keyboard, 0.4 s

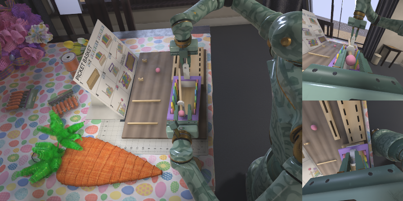R 13 846 940, 2 100 3, 99 -1 -14, 15. L -18 852 700, 10 -3 99, 99 -2 -10, 36. Base. Camera 1011, -12 74 66, 99 16 0

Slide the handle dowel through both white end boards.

R> w1 L> d1 w1
